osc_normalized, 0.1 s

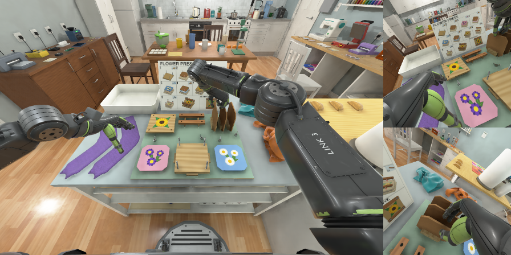R 632 -127 953, 14 0 -99, 1 -100 0, 24, tips 15 27 124, 23 67 125, 6 66 125, -10 40 66, -21 39 59. L 416 251 962, 0 -35 -94, -100 -1 0, 96, tips 15 12 123, 21 -106 124, 4 -106 125, -13 -107 122, -28 -104 102. Base. Head 0 46. Camera 103 2 1341, 69 0 -72, 0 -100 0

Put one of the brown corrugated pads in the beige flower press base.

[-0.001, -0.001, -0.038, 0.000, 0.000, 0.000, 0.49, 0.000, 0.000, 0.000, 0.000, 0.000, 0.000, 0.000, 0.000, 0.000, 0.000, 0.000, 0.000, 0.000, 0.000, 0.000, 0.000, 0.000, 0.000, 0.000, 0.000, 0.000, -1.00, 0.000, 0.000, 0.000, 0.000, 0.000, 0.000, 0.000, 0.000, 0.000, 0.000, 0.000, 0.000, 0.000, 0.000, 0.000, 0.000, 0.000, 0.000, 0.000, 0.000]
